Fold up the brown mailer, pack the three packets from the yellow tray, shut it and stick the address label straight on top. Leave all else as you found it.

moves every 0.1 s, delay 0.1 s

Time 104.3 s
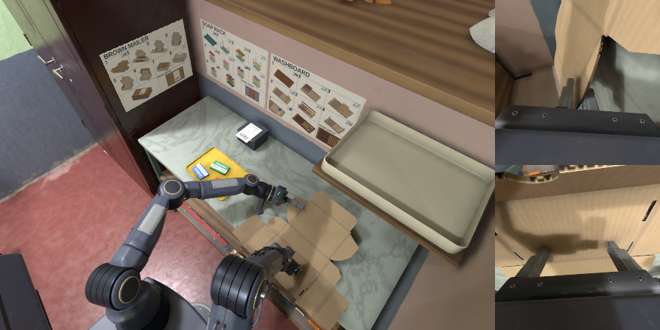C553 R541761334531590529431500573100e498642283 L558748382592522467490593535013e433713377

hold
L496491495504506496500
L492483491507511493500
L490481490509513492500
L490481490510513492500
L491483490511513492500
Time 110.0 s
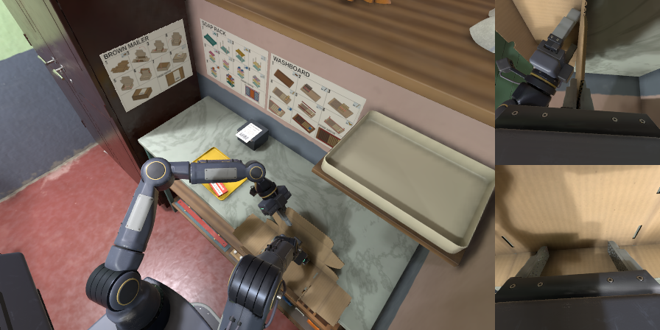C553 R548760342530591529427502569100e505645284 L541725353556564448568499573003e430679374

R498484496500501498460
R493479485500501497460
R491479473501501496460
R498478467504501496500
R510480467506500496460
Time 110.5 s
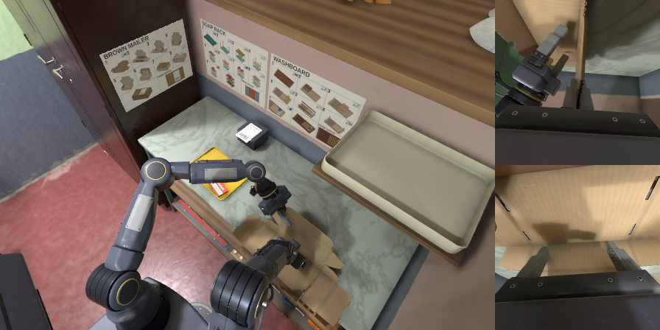C553 R546750333535588531429504570083e497636276 L541725353556564448568499573003e430679374

R526485471508498495460
R538489475509497495460
R545491478510497496460
R544491480511496497460
R543492479512496497460
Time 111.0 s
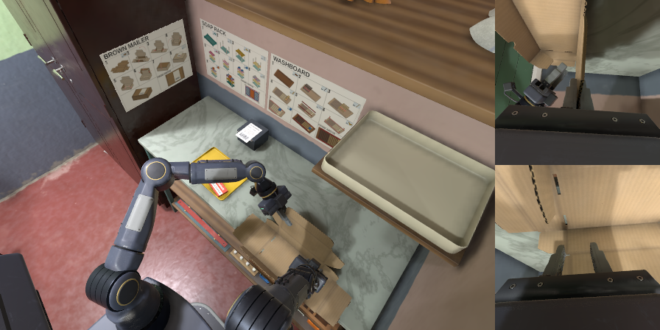C553 R565744320540579547425498566027e512632261 L541725353556564448568499573003e430679374

R543493480512496497500
R540498488510496498500e544514466
R533505498508496499500
R522513507505497500500
R514517512
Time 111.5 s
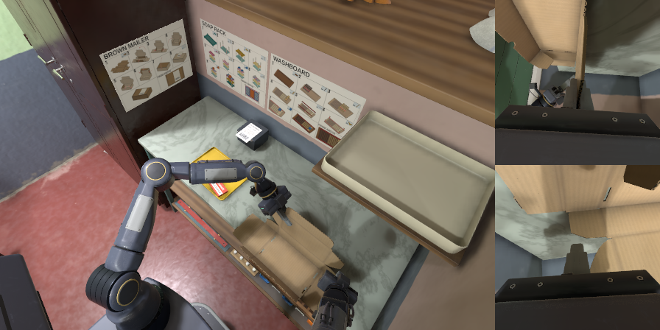C553 R584745316538569562421490560000e533640247 L541725353556564448568499573003e430680374

R509518516501499501500
R507518514
R500513500500499501500
R491508487499499501500
R486505479498501501500
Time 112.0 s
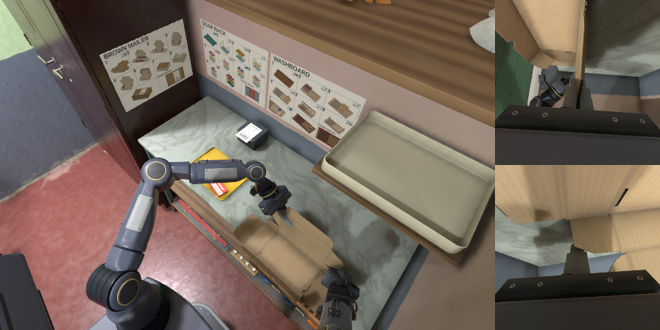C553 R586753320536569563420488558000e538646252 L541725353556564448568499573003e430679374

R482504480496502501500
R478504486495502502500
R475504491494502502500
R473503496493503502500
R474501500494503501500
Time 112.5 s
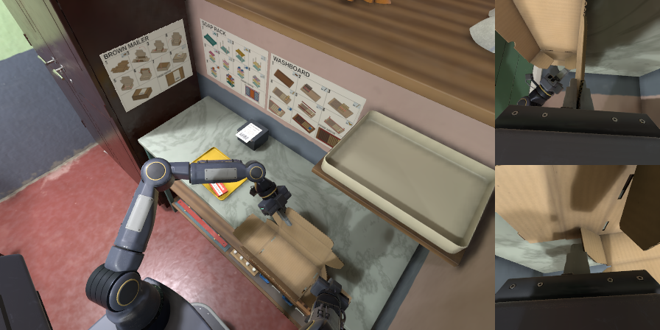C553 R574755312536576555423491563000e529640256 L541725353556564448568499573003e430680374

R474500505494502501500
R476500509493503501500
R478500513492504501500
R480500516492504500500
R485500519494502501500
